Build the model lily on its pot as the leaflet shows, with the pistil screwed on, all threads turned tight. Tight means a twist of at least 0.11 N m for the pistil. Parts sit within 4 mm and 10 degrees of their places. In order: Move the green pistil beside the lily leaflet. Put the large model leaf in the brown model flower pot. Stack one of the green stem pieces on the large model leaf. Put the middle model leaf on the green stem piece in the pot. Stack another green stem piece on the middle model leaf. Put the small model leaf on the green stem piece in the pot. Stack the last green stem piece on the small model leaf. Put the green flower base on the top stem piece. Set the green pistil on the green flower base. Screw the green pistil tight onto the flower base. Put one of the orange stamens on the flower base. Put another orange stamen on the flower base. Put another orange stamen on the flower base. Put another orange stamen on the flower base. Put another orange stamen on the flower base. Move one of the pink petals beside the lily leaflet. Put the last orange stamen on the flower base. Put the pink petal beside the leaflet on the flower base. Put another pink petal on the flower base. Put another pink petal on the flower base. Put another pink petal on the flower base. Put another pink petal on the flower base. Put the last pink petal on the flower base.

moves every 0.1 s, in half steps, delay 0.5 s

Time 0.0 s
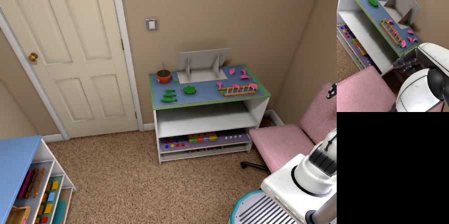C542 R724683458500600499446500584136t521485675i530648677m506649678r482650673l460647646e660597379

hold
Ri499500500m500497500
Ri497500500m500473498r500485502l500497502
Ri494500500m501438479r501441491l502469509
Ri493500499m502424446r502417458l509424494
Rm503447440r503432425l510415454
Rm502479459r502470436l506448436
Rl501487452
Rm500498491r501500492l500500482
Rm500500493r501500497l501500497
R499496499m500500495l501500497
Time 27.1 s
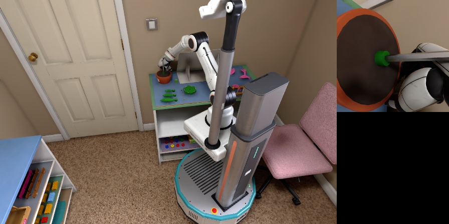C542 R491747658537584540415513551000t521551677i524583679m508562606r486557594l470556585e538629542

R501466499i501493498r500500496
R500458497t500506498m500500496r499501496l500501497
R500466497m500500496r499501496l500501497
R501482499m500500496r500501496l500501497
Rm500500496r500501496l500501497
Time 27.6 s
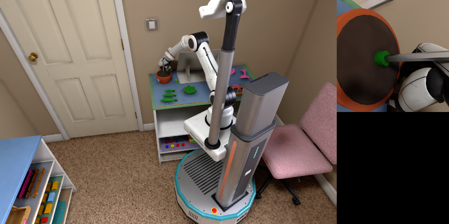C542 R491747658537584540415513551000t521554676i523581677m509562601r486557589l470556581e538629542

hold
Rm500501497r499502498l500501498
R504486498
R508464500
R513444501t501507498m500501499r500502499
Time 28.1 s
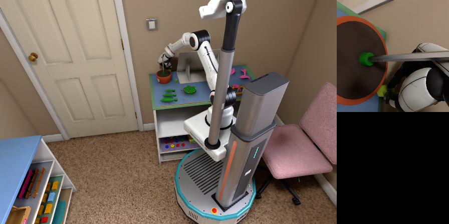C542 R491739657537584540415513551000t521554676i523580677m509562593r486558582l470558575e539625539

R514440499
R514440499
R513440501i501493498
R513438501
R514438502t501508498i501492498
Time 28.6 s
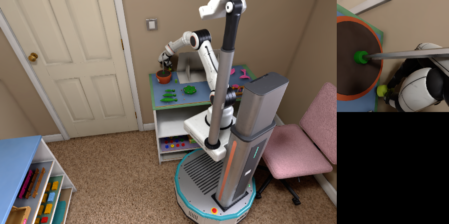C542 R492733658537584540415513551000t521554676i523580677m509564590r486560580l469559572e541623537

R515436495
R519432482
R520424466
R523418451
R527412441
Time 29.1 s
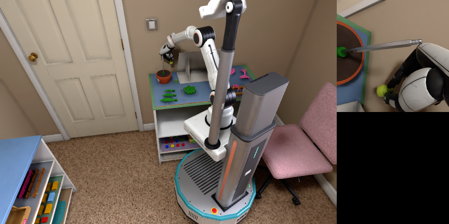C542 R496716658537584541415513551000t521554676i523580678m510564589r486561579l469559572e545617532

R531414436
R531418436497502500500
R533418433497504500500
R535422432497510500500
R536426430499518501500
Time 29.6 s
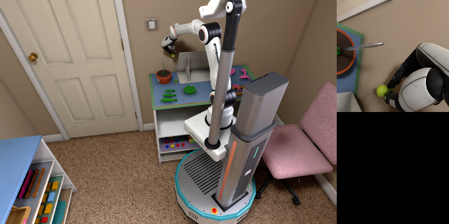C542 R501695649536584541415512551000t521554676i523580678m510564589r486561579l469559572e552607519

R539428427499524501500
R542432424499526501500
R546438423501530501500
R548446420501534501500
R553462418501538501500
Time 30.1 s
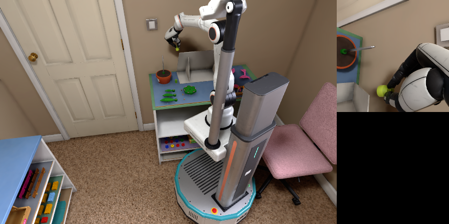C542 R509676633537584540417511555000t521554676i523580678m510564589r486561579l469559572e560600503

R558480418501540501500
R561508423503542503500
R558542436504546501500
R546574458503544500500
R532594480503542500500
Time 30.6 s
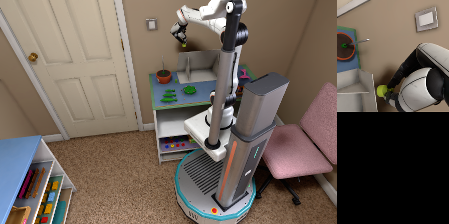C542 R523659610544585530437506577000t521554676i523580678m510564589r486561579l469559572e572597478

R521604498504540498500
R512606511504536498500
R505608521504534498500
R500608527504530498500
R497608530504528498500
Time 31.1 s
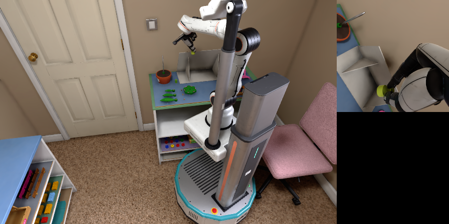C542 R537672594550586515472500596000t521554676i523580678m510564589r486561579l469559572e578598470

R495602533504524498500
R493604537506522500500
R492602539506518500500
R489598539504512498500
R486598539
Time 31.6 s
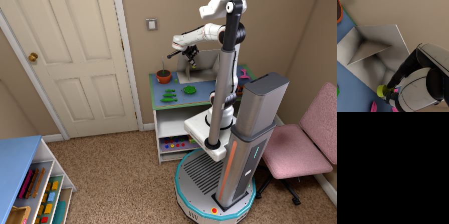C542 R539698598553585503500497600000t521554676i523580678m510564589r486561579l469559572e567597485

R488588537
R489580533503498503500
R493566523t501507498i501491497
R498556509
R499542501
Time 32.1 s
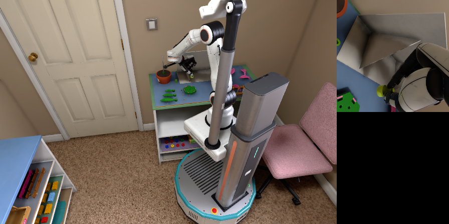C542 R536728608554584495517494598000t521554676i523580678m510564589r486561579l469559572e547606513

R500526500
R500514500
Rt501504499i501494498
R501502499500500500500t501503499i501496498m500500501r500500501l501500501
R501502499t502504499i501494498
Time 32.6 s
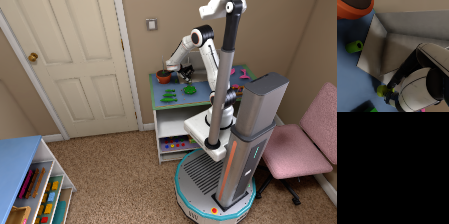C542 R534746613553585496517494598000t521554676i523580678m510564589r486561579l469559572e540614524

Rt502506499
Rt501503499i501497499r500500499
Rt500499500i500499500m500500499r500500499l500500499
Ri500501500
Rt500498500i500502500
Rt500498500
Rt500497500i499503500
Rt501492500i498507500m500499506r500500504l501498505
Rt502491500i498509500r500498505
Rt501495501i499505501m499498511r500497510l501497508
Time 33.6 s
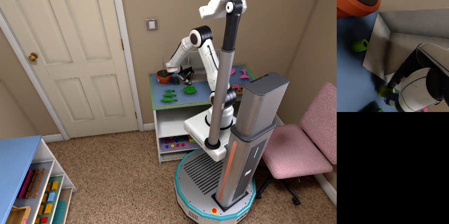C542 R534747614553585497517493598000t520552676i523581678m510564589r486561580l469559572e539615525

Rt501499501m499500506l500499505
R496490499i500499500m499502505r499501505l500500504
R487474499m500500503r500500503l500500502
R477456490m500500503r500500503l501500502
R469444475m500500503r500499502l501500502
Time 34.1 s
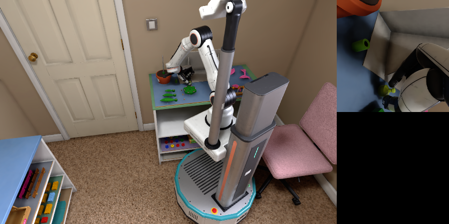C542 R534748613553585496517494598012t521543676i521590678m510562597r486559586l469557578e539615525

R469442456m500500503r500499502l501500502
R474448439r500499501l500499501
R481466440l500499501
R488490457
R493504475
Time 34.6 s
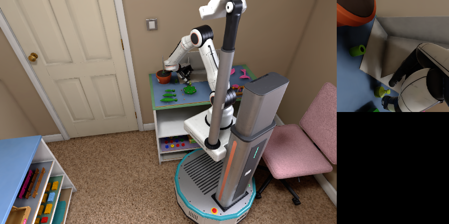C542 R529739611553585497517493598011t521544677i522590678m509563603r486558593l470556583e540612520

Ri500499500m499500500
hold
hold
Ri501500500
Rt500494501i500509502
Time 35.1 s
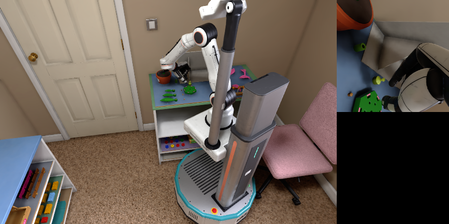C542 R524732599553585497516493598011t521544677i522590678m509562605r486557594l470555585e542607511

Rt499476503i499526503
Rt500456502i499546501
Rt500452498i500547497
Rt501465495i501531495
hold
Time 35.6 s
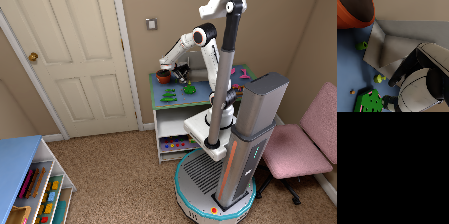C542 R524733599553584497517493598013t521542677i523591679m508562605r486557594l470555585e541607512

Ri499504498
Ri499501500
hold
hold
hold
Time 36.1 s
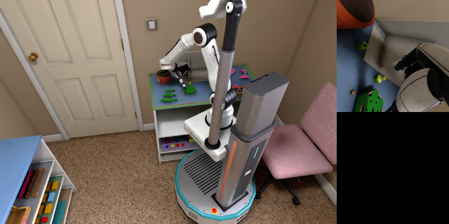C542 R524733599553584497517493598096t521487676i522646677m508562605r486557594l470555585e541607512

hold
R501496499
R501488499e501490499
R501476499e501476499
R501462499e501464499
R501452499e503458497
R503450500e504456496
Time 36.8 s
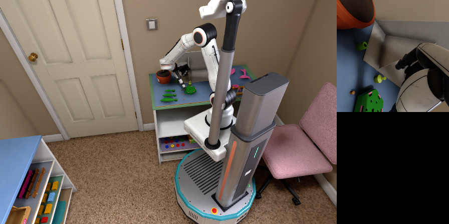C542 R524733599553584497517493598100t522484675i521648676m508562605r486557594l470555585e541607512

R503454500e501458499
R501458499e500458500
R501458499e500460500
R501458499e501460499
R503462500e500462500
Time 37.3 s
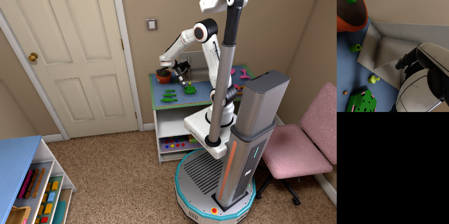C542 R524723599553585497517493598100t522484675i521648676m508562605r486557594l470555585e542598511

R503462500e500462500
R501462499e499462501
R501460499e500460500
R501460499e500460500
R501466499e497462503
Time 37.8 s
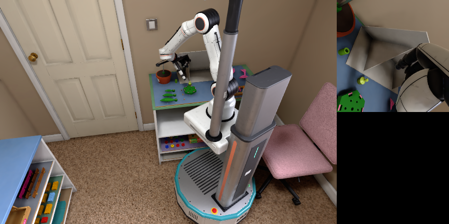C542 R524713599553585497517493598100t522484675i521648676m508562605r486557594l470555585e542589510

R501480499e495472506
hold
hold
hold
hold
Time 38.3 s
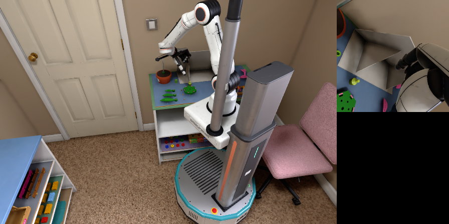C542 R524701599553585497517493598100t522484675i521648676m508562605r486557594l470555585e542576511

hold
hold
hold
hold
hold
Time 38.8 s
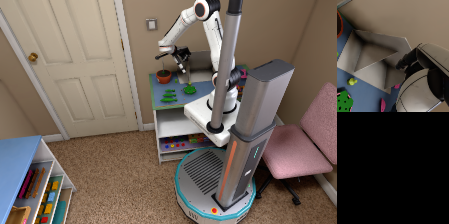C542 R524700599553585497517493598100t522484675i521648676m508562605r486557594l470555585e541575511

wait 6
R500492494500488500500t500506502i500494502
R497486489499474499500t500508502i500491502
R492486476499464499500t500506502i500493502
R487488469497454497500t500506502i500493502m501500497r500500497l501501498
R484492467494450497500t500503500i500497500m501500500r499500500l501500500
R483496465494450497500r500500501
R484502464493452499500
R484504464493452499500t500504499i500499499
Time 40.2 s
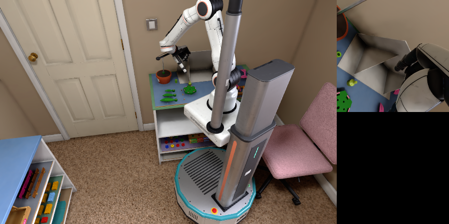C542 R523698597554584505500494600089t522491677i521640678m508562605r486557594l470555585e546572506

R484506467493452499500t500503499i500497499
R484510467492450500500t500505500i500496500
R484514467490450499500t500505500i500495500
R486514465489452498500t500506500i500494500
R486516468487454496500
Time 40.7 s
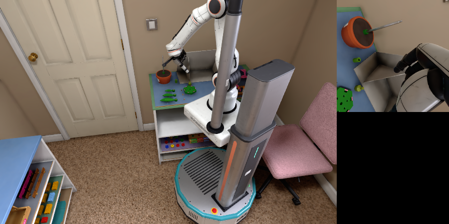C542 R518698589550583525455500589082t522495677i522636678m509562605r486557594l470555585e556567494

R486520471486454495500t499504500i499495500
R486522474483454495500t499505500i499495500
R487524475483454495500i500494500
R488526478484454497500t500504500i500495500
R489528479484454497500t500504500i500495500
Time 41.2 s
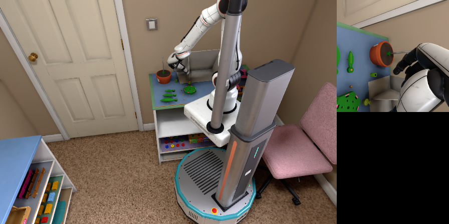C542 R512701580538584538420509559070t522504677i522628678m509562605r486557594l470555585e564565487

R491530481483454498500t500504500i500496500
R492532482483452498500t500504500i500495500
R492534485482452500500t500504500
R491534489482456500500t500505500i500495498
R492538490480456498500t500505500
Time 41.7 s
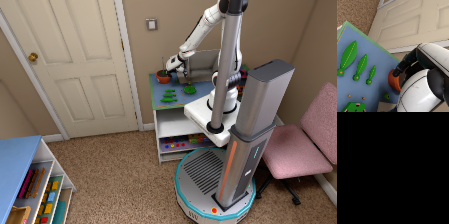C542 R507709573525588540403520516060t521510677i521620678m509562605r486557594l470555585e564565490

R494540492479454497500t500504500i500495493
R495540493479454497500t500504498
R497540494479456497500t500504496i500496491
R496542496480456498500t500504493
R497542497481454497500t500504493i501496491
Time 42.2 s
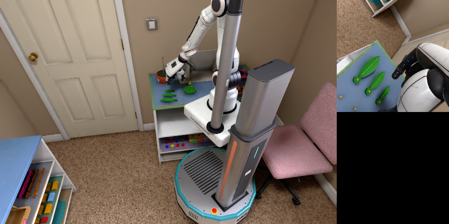C542 R504718568510594533407521470049t521517677i521612676m509562605r486557594l470555585e558568504

R497542497483454495500
R497544497483456495500t501505489i502495492
R497546500484456497500t501505490
R497546500486458498500t501506489i501495497
R497540500490464496500t502509494i501492500
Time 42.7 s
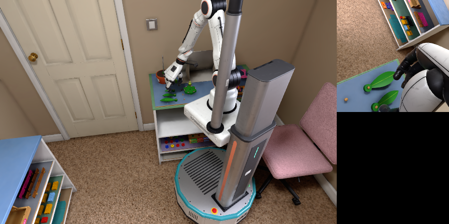C542 R502728565502598519427514433040t522523671i521606666m509562605r486557594l470555585e551576520

R500532500493472496500t502510497i501495500
R501516499494486497500t501509499i500495500
R501504499499496499500t499496500i500499499r500500499
Rt500498499i501494499m500500497r500501496l500501497
R501498499t500502500i500498500m500500501r499500500l500501500
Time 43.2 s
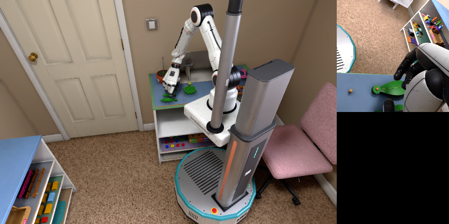C542 R501742564500600503465503406025t523533655i524597656m509562605r486557594l470555585e538594539

Rt501503500i500501500r500500501l500500501
R504502498t500503500i500499500m500500501r500500501l500499501
R511518491499498501500t500499500i500499500m499500500r500500501l500499500
R519538482496496502500t500502499i500497499m500500499r500500499
R516544485496498502500t501505499i501496499m500500496r500500496l501501497
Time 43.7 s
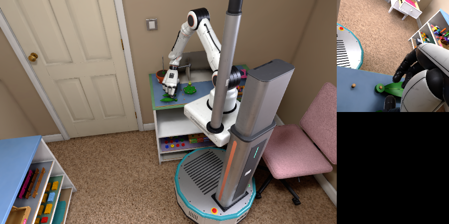C542 R501744564501600501472502404017t524538654i525590656m509562604r486557592l470556583e536597541

R508542494t501502500i500501500m500500501r500500501l501500500
R503532497t500500501r500500502
R501522499i499503501l500500502
R501508499
hold
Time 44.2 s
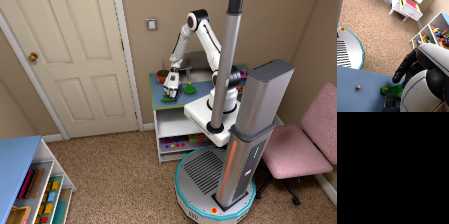C542 R504751561501600499473499404012t524542654i525589655m509562604r486557592l470555583e536601545

hold
hold
R501498499t500504500i500499501
Rt500506500i500496501
hold
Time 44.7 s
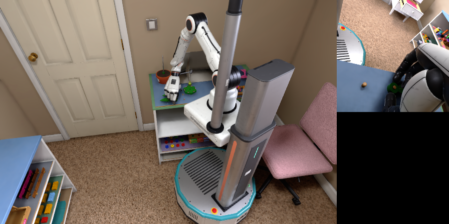C542 R504756561500600499473499404013t524542655i525591656m509562606r486557594l470556585e535604547

Ri501495500
Rt500497500i501495500
Ri501495500
Rt500500499i500499500
Rt500504499i500498499m500500497r500500497l500500498
Rt500506498i500497498m500499495r500500496l501500496
Ri500496498r500500496l501501496
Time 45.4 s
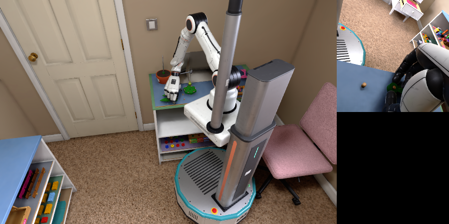C542 R504756561500600499473499404007t525547655i525588656m509562606r486557594l470556585e535604547

R503496500t501506498i501495498m500500495r500500496l501501496
R501490499m500500495r500500496l501501496
R501484499m500500496r500501496
R501482499m500500496r500501496l500501497
R501480499m500500496r500501496l500501497
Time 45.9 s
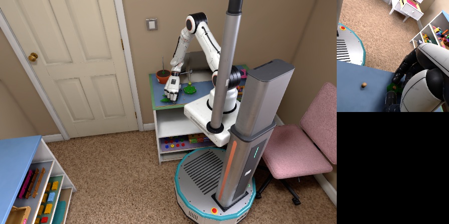C542 R504756561500600499473499404005t524547654i525585656m509561602r486557591l470556582e535604547

R501472499m500500496r499501496l500501497
R503466500m500501496r499501497l500501497
R501478501
R501492499m500502498r500502498l500501498
hold
